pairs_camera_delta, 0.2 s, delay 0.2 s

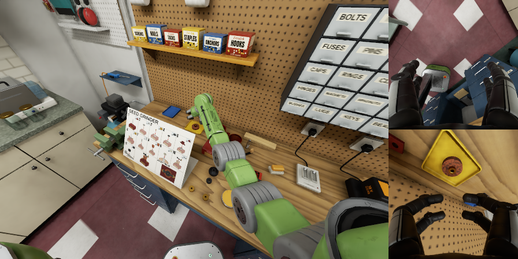R 8 -96 906, -16 17 97, -96 19 -19, 32, tips 18 -24 130, 18 24 130, -18 24 130, -18 -24 130. L -678 391 381, 0 71 70, -25 -68 69, 126, tips 18 74 147, 18 -74 147, -18 -74 147, -18 74 147. Base. Head -6 44. Camera 684, 0 -71 -70

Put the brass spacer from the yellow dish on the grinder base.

R: position x=+1 y=+2 z=+1 rotation rx=+0.5 ry=+0.0 rz=+0.0 grip=-1 index index_x=+0 index_y=+0 index_z=+0 middle middle_x=+0 middle_y=+0 middle_z=+0 ring ring_x=+0 ring_y=+0 ring_z=+0 | L: position x=+0 y=+2 z=+1 rotation rx=+0.1 ry=-0.1 rz=+0.0 | base forward=+0 left=+0 turn_left=+0.0
